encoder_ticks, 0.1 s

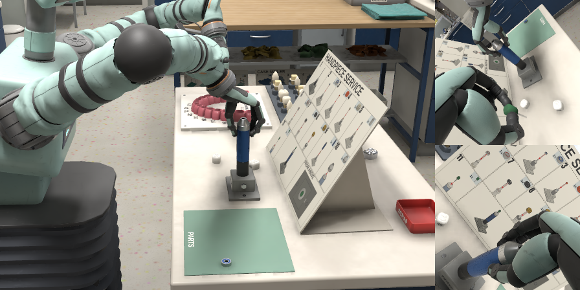R joints 127 61 -101 119 -123 71 -119, 495 -80 142, 0 -1 -100, 98 18 -1, 22, tips 14 22 104, 20 56 105, 5 58 105. L joints 86 72 -48 113 132 -82 17, 455 130 185, 0 0 -100, -34 94 -1, 4, tips 14 -27 90, 16 -48 92, 5 -38 54. Torso joints 210. Base. Camera 367 -1280 642, 6 91 -40, 100 -6 0
3488,2739,900,3397,652,2860,689,22,14,22,104,20,56,105,5,58,105,3025,2865,1501,3338,3545,1113,2242,4,14,-27,90,16,-48,92,5,-38,54,210,0,0,2048

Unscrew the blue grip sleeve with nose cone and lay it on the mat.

3423,2808,943,3373,820,2677,353,8,11,35,100,19,51,104,5,54,104,3025,2865,1501,3337,3545,1112,2242,0,14,-30,89,16,-44,89,5,-37,54,210,0,0,2048
